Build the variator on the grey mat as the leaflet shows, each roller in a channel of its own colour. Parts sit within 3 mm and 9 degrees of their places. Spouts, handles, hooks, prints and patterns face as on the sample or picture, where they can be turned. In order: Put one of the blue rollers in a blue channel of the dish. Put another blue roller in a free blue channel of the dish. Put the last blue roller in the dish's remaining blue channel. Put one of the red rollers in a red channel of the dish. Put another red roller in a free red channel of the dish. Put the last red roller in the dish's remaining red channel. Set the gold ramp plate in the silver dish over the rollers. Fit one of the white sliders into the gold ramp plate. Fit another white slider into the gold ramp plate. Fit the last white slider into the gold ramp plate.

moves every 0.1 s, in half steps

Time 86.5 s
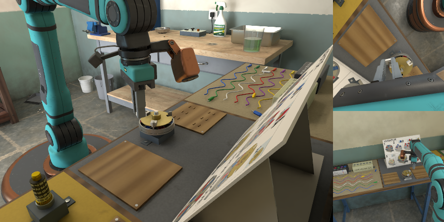C526 R480572379499600499459500591015

R602500601503508499500
R574508572
R547516546
R524524523501502498500
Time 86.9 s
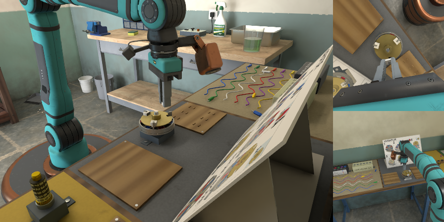C526 R496572395499600500462500593015

R509524511
R502516505
hold
hold
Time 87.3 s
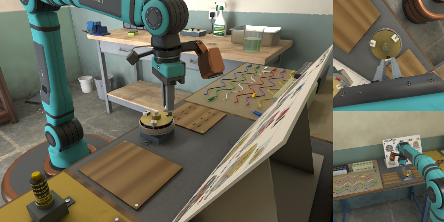C526 R498576396500600500463500593015

hold
hold
R497502501
R497504501
R497506501
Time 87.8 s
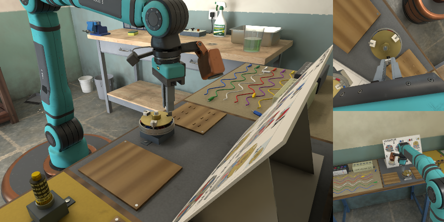C526 R498576396500600500463500593015

R497506501
R499506502
R499506502
R499504502
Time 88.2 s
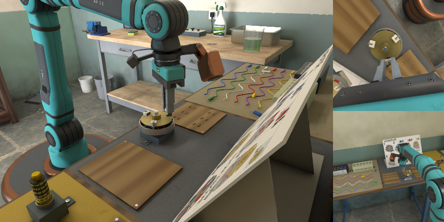C526 R498578396500600500463500593015

hold
hold
hold
R499502502
R499506502
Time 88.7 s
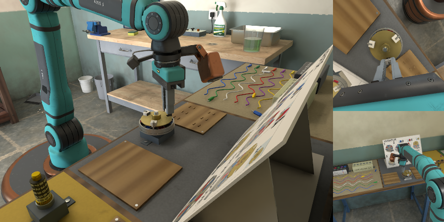C526 R498578396500600500463500593015

R499508502
R500510500
R500510500499500502500
R499512502498500506500
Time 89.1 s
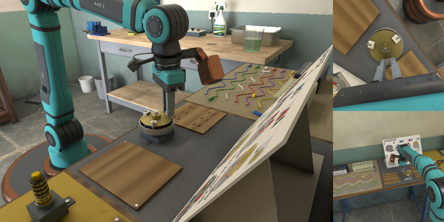C526 R498580396500600500463500593015

R497514501497500508500
R499516502497500508500
R499516502497500508500
R499518502
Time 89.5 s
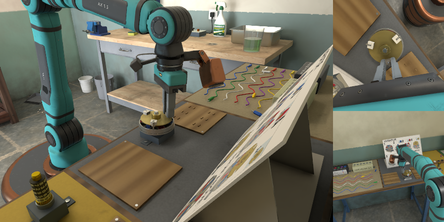C526 R498581396495600498463500593015

R499518502499500504500
hold
hold
R499518502
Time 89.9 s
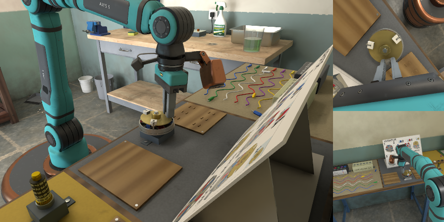C526 R498581396494600497463500593015

hold
hold
R499512502501500498500
R499504502501500496500
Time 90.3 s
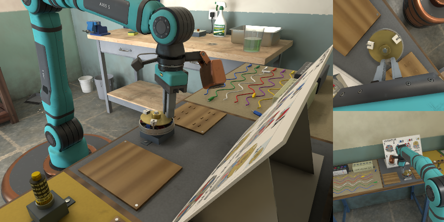C526 R498581396494600498463500593015

R499500502503500492500
R499494502504500489511
R499494502504500489500
hold
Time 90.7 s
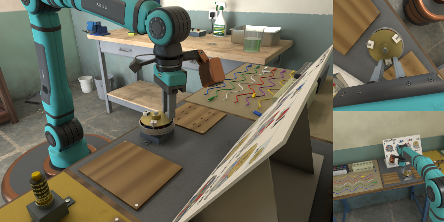C526 R498581396499600499463500593026

hold
hold
hold
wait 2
R497488501
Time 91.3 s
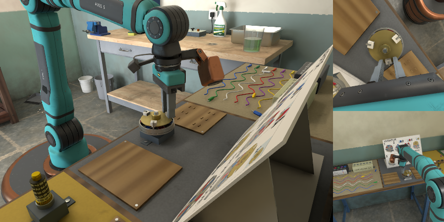C526 R498581396500600500463500593026

R497474501
R497450503
R494426506
R482406515
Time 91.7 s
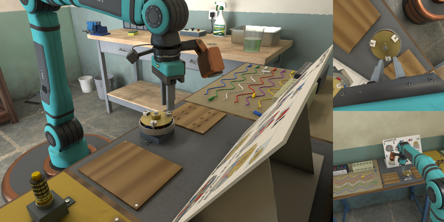C526 R497573396500600500463500593026

R468398525
R451404536
R442418545
R445442542
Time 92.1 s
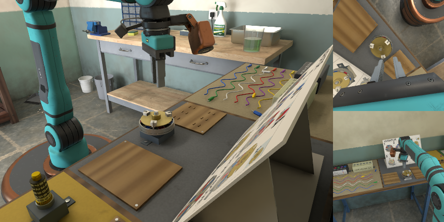C526 R491560401500600500463500593026

R457462534
R471480522
hold
hold
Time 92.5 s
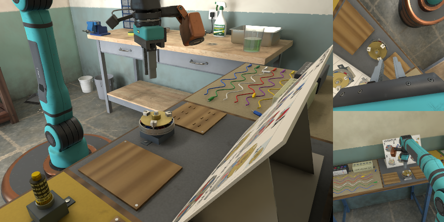C526 R486555405500600500463500593026

hold
hold
hold
hold
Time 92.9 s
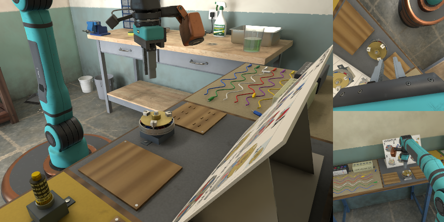C526 R486556405500600500463500593026

hold
hold
hold
hold
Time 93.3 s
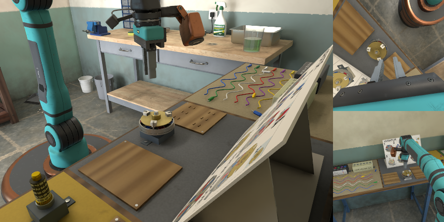C526 R486556405500600500463500593026

done
